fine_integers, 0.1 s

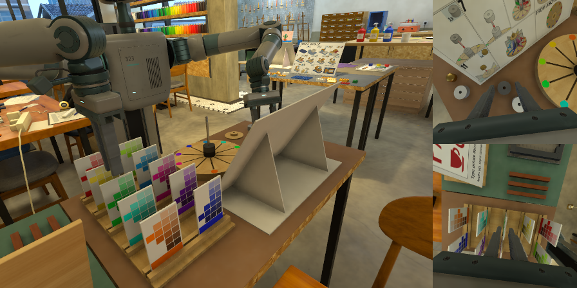R 592 -379 168, -1 0 -100, -100 1 1, 21. L 618 179 49, 32 -19 -93, -51 -86 0, 58. Base. Camera 1090 -546 431, -65 63 -43, 71 70 -6
59157,-37879,16822,22034,-22320,-42,2090,61767,17905,4878,28849,-7929,5629,5843,0,0,0

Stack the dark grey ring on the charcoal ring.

59164,-37874,16824,22036,-22322,-47,2090,61802,18081,4193,28846,-7928,5629,5843,1,-7,1
